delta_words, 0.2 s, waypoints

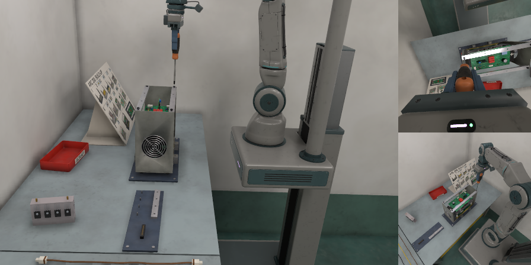R -81 222 1431, 0 100 0, -7 0 -100, 31. Base. Camera 639, 2 38 93, 100 -6 0

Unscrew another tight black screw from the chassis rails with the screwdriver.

R left 1 down 2 away 1 close 10 B500500500
